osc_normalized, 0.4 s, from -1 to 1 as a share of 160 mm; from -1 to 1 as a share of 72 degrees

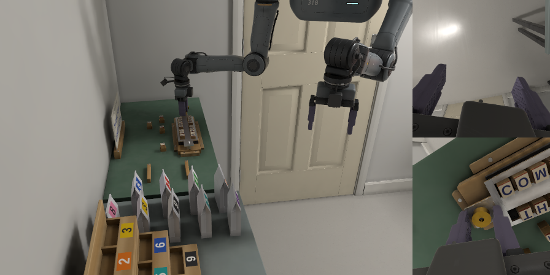R 107 -592 59, 0 0 -100, 99 13 0, 33. L 565 29 291, 0 0 -100, 0 -100 0, 94. Base. Camera 1543 -15 773, -83 -27 -48, -30 95 -2

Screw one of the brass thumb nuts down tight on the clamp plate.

[0.001, -0.002, 0.001, 0.001, 0.000, 0.277, 0.69, 0.000, 0.000, 0.000, 0.000, 0.000, 0.000, -1.00, 0.000, 0.000, 0.000]
